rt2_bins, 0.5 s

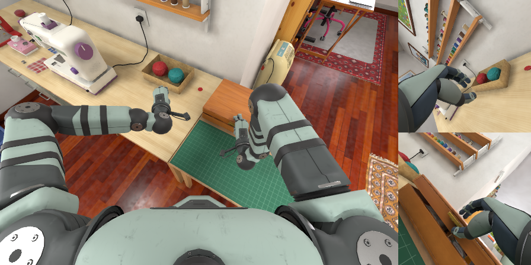R 502 -168 839, 74 -2 -67, 67 -2 74, 31, tips 13 17 105, 20 61 106, 5 61 105, -8 33 56. L 563 137 945, 57 5 -82, -80 -20 -57, 22, tips 13 -22 104, 20 -57 105, 5 -57 105, -8 -34 56. Base. Head 0 62. Camera 119 1 1472, 47 0 -89, 0 -100 0

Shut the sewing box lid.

0 128 128 120 128 127 129 165 127 128 128 128 128 128 128 128 128 128 128 128 128 128 128 128 128 128 185 128 128 128 128 128 128 128 128 128 128 128 128 128 128 128 128 128
